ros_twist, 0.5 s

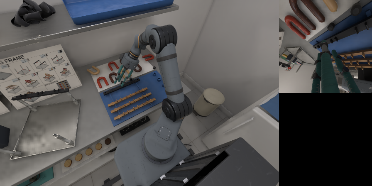R 531 -8 80, 0 58 -82, 0 -82 -58, 42. Base. Camera 4 132 668, 51 -29 -81, -50 -87 0

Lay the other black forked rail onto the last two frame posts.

twist: {linear: {x: 0.001, y: 0.002, z: -0.055}, angular: {x: 0.00, y: 0.00, z: 0.00}}
gripper: {position: 0.042}
cmd_vel: {linear: {x: 0.000, y: 0.000}, angular: {z: 0.000}}
